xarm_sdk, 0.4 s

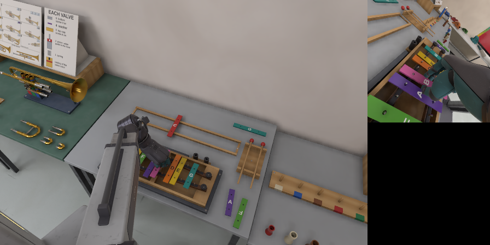R 440 278 70, -1 3 -100, 33 -94 -3, 18, tips 15 30 122, 24 63 123, 6 63 122, -8 29 64, -17 31 57. Base. Camera 85 -176 1000, 48 44 -76, 68 -73 1
arm.set_servo_cartesian([440.4, 278.3, 70.3, -178.0, 0.0, 19.2])
arm.set_gripper_position(164)
arm.move_thumb(15.0, 30.0, 121.8)
arm.move_index(23.9, 62.7, 122.9)
arm.move_middle(6.4, 63.1, 122.4)
arm.move_ring(-7.7, 28.6, 64.3)
arm.move_little(-17.2, 30.9, 56.7)
base.move(0.0, 0.0, 0.0)

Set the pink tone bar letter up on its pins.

arm.set_servo_cartesian([440.3, 278.6, 73.0, -177.9, -1.8, 18.7])
arm.set_gripper_position(30)
arm.move_thumb(16.9, 47.6, 115.0)
arm.move_index(22.5, 54.4, 121.0)
arm.move_middle(6.1, 55.9, 119.5)
arm.move_ring(-7.9, 28.6, 63.0)
arm.move_little(-16.7, 31.1, 57.4)
base.move(0.0, -0.1, 0.0)
